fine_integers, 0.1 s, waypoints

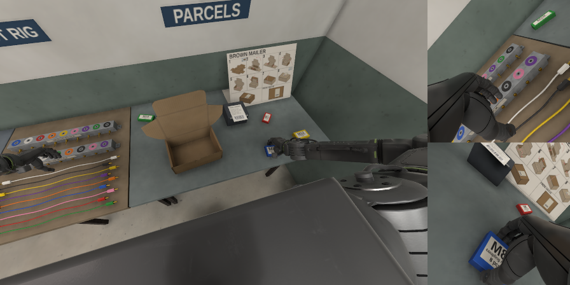R 375 -398 17, 0 0 -100, 99 -16 0, 54, tips 13 6 104, 18 72 105, 3 73 105, -11 72 102, -23 68 92. L 513 538 128, 0 0 -100, -100 10 0, 44, tips 13 -11 105, 18 -68 105, 3 -68 105, -10 -68 102, -23 -71 92. Base. Head -16 58. Camera 118 -18 661, 50 -14 -85, -27 -96 0
37459,-39759,1728,-23960,-20286,-56,5444,1290,561,10430,1763,7228,10513,312,7300,10516,-1060,7172,10236,-2327,6798,9205,51306,53783,12800,21103,-23267,-30,4445,1271,-1073,10454,1758,-6774,10549,299,-6784,10514,-1012,-6838,10164,-2281,-7053,9210,0,0,0,-2731,10198

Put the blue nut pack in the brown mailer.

37458,-39769,1726,-23966,-20285,-57,3748,1382,2913,10121,1775,5930,10417,332,6578,10421,-1056,6980,10235,-2357,6880,9153,51347,53812,12728,21102,-23265,-30,4445,1277,-1068,10455,1754,-6731,10498,301,-6802,10518,-1008,-6843,10160,-2269,-7051,9211,-3,-3,-8,-2698,10193
